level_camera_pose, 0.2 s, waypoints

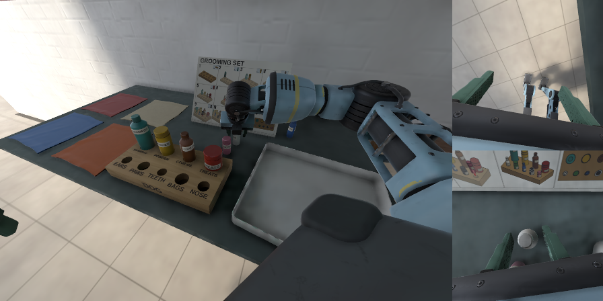R 43 351 503, 4 88 48, 100 -1 -8, 49. L -363 222 55, 0 100 0, 81 0 58, 110. Base. Head -35 41. Camera 403, 0 66 75, 100 0 0
R511588376504588548600499492049 L409556264500600500581500558110 B500500500 E500500

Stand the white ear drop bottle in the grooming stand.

R511588376504588548600499492045 E501500
